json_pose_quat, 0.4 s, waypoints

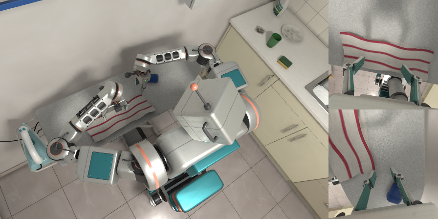R 537 33 936, 1 0 -100, 100 5 1, 50. L 423 253 973, 0 0 -100, 6 -100 0, 121. Camera -42 426 2141, 28 -34 -90, -50 -85 17
{"right": {"position": [0.537, 0.033, 0.936], "rotation": [0.005, 0.688, 0.726, 0.005], "gripper": 0.050}, "left": {"position": [0.423, 0.253, 0.973], "rotation": [0.001, 1.000, 0.029, 0.002], "gripper": 0.121}}

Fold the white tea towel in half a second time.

{"right": {"position": [0.537, 0.030, 0.899], "rotation": [0.018, 0.687, 0.726, 0.020]}}
